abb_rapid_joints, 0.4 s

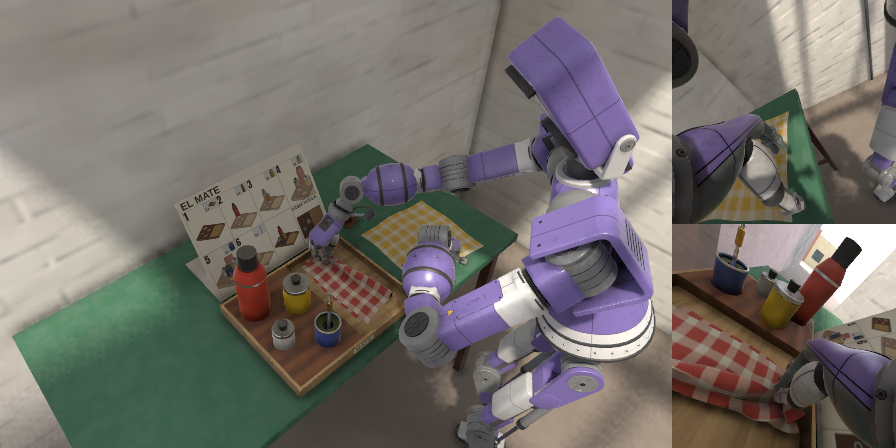R joints 65 14 -47 47 67 -53 -45, 597 -67 40, 0 0 -100, 56 83 0, 0, tips 15 41 125, 22 51 126, 6 49 126, -13 47 121. L joints 63 22 -86 111 63 -57 -21, 254 -102 79, -1 0 -100, 25 97 -1, 73, tips 15 -3 125, 21 -90 126, 4 -90 126, -12 -91 122. Torso joints 506. Base. Camera 246 915 1154, 22 -69 -68, -95 -31 0
T_ROB_R: MoveAbsJ [64.5,13.6,-46.7,46.9,67.1,-53.3,-44.8], vmax, fine, tool0;
T_ROB_R: g_MoveTo 0.0;
T_ROB_R: Set_thumb [15.3,40.9,124.8];
T_ROB_R: Set_index [22.3,50.5,125.7];
T_ROB_R: Set_middle [5.6,48.9,125.6];
T_ROB_R: Set_ring [-12.8,46.8,121.2];
T_ROB_L: MoveAbsJ [62.9,22.2,-85.5,111.1,62.5,-57.2,-21.3], vmax, fine, tool0;
T_ROB_L: g_MoveTo 72.5;
T_ROB_L: Set_thumb [15.4,-2.9,124.7];
T_ROB_L: Set_index [20.6,-90.4,125.7];
T_ROB_L: Set_middle [4.2,-90.4,125.7];
T_ROB_L: Set_ring [-12.3,-91.0,121.8];
Set_torso [506.3];
Set_base [0.0,0.0,0.0];

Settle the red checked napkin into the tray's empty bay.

T_ROB_R: MoveAbsJ [63.7,16.9,-46.8,50.5,66.6,-53.0,-41.0], vmax, fine, tool0;
T_ROB_R: g_MoveTo 0.3;
T_ROB_R: Set_thumb [20.5,77.5,104.9];
T_ROB_R: Set_index [18.1,27.6,114.0];
T_ROB_R: Set_middle [4.9,37.1,118.7];
T_ROB_R: Set_ring [-12.8,47.5,122.0];
T_ROB_L: MoveAbsJ [62.9,22.2,-85.5,111.2,62.5,-57.2,-21.2], vmax, fine, tool0;
T_ROB_L: g_MoveTo 72.8;
T_ROB_L: Set_thumb [15.1,-2.5,124.7];
T_ROB_L: Set_index [20.7,-90.7,125.8];
T_ROB_L: Set_middle [4.1,-91.0,125.5];
T_ROB_L: Set_ring [-12.2,-91.0,121.7];
